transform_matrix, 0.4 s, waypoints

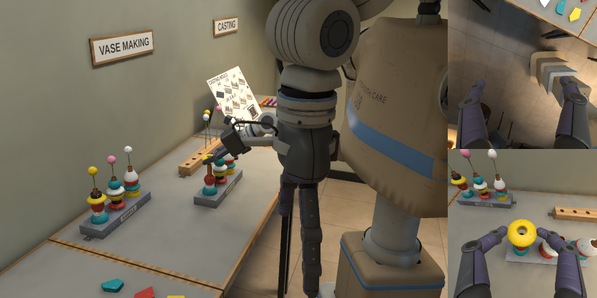R 427 -376 157, 76 -30 -57, -37 -93 0, 49, tips 0 -34 146, 0 32 146. L 323 368 371, 0 0 -100, 0 -100 0, 126, tips 0 75 146, 0 -74 147. Base. Camera 418 744 640, -3 -93 -38, -100 3 -1
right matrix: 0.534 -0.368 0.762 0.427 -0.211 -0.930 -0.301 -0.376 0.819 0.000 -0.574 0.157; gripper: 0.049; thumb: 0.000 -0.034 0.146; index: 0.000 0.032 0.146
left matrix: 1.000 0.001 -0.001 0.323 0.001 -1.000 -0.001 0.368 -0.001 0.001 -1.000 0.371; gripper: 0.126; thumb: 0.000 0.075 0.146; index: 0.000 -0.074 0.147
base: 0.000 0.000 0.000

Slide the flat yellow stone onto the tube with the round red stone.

right matrix: 0.531 -0.369 0.763 0.427 -0.209 -0.929 -0.304 -0.375 0.821 0.002 -0.571 0.153; gripper: 0.034; thumb: 0.000 -0.026 0.145; index: 0.000 0.021 0.144
left matrix: 1.000 0.001 -0.003 0.323 0.001 -1.000 0.000 0.368 -0.003 0.000 -1.000 0.371
